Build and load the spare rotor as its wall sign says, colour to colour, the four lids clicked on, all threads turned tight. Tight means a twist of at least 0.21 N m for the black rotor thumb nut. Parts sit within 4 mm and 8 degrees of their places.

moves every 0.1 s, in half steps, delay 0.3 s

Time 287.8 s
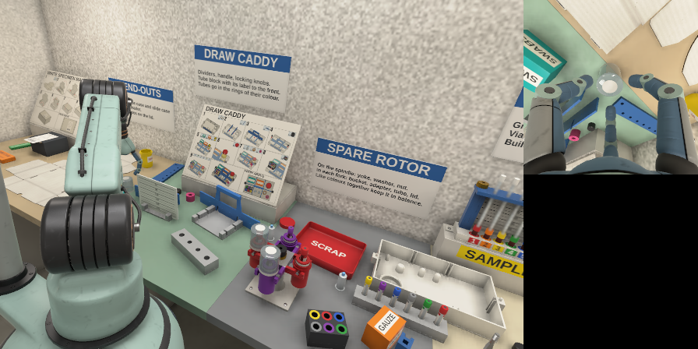C527 R379639509500600500517500598060t500462647i533519647m467519647e408550432

R500522500
R500510500
R500504500
hold
Rt500512500i490494500m510494500
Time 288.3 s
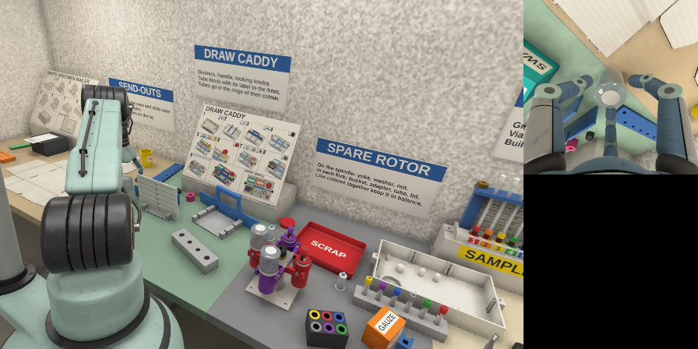C527 R379646509500600500517500598060t500462647i533519647m467519647e408553433

hold
Rt500512500i489494500m511494500
Rt500503499i495497498m505497498
Rt500511495i485492493m515491493
Rt500519491i476486486m525485486
Rt500521490i474485485m527485485
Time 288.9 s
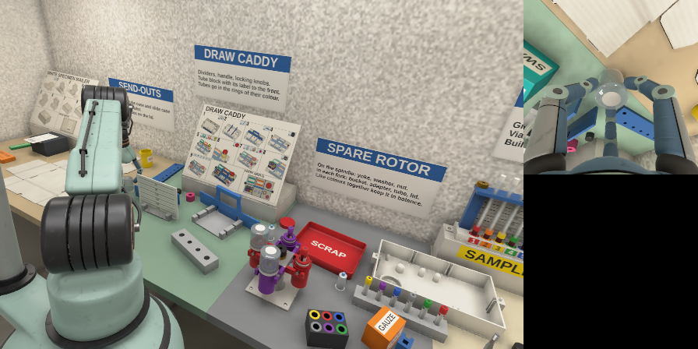C527 R379646509500600500517500598044t500471647i526515647m473515647e408553433

Ri474486486
hold
hold
R500482500
R500460500
R501430502
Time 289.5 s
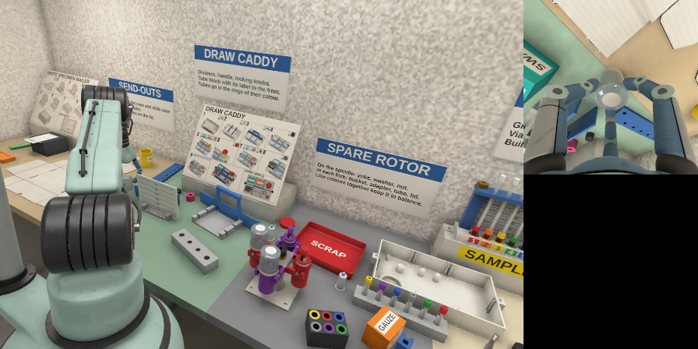C527 R379646509500600500517500598040t500473646i525514646m475514646e408553433

R501408502
R500394500
R502390499
R512390492500500500500
R525398483
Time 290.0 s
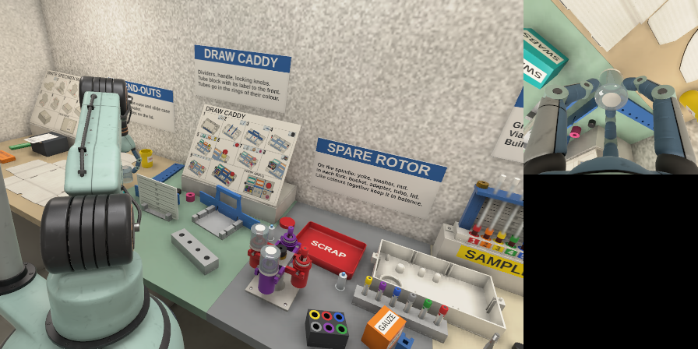C527 R379633509500600500517500598040t500473646i525514646m475514646e408547431

R546416467
R565436451500500500500
R579460442
R585480437
R589494435
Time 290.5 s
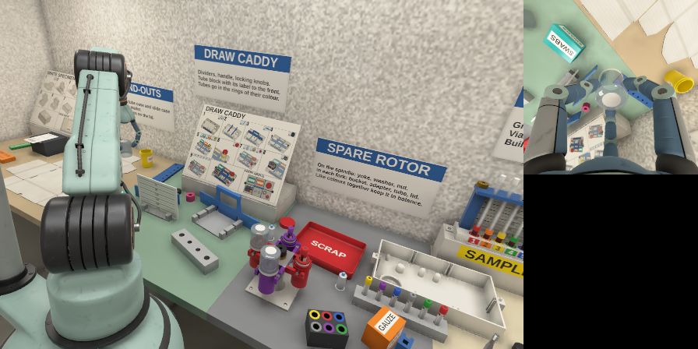C527 R383607507500600501517499598040t500473646i525514646m475514646e413531423

R590498432
R590500432
R590498432
R588498433
R588500433
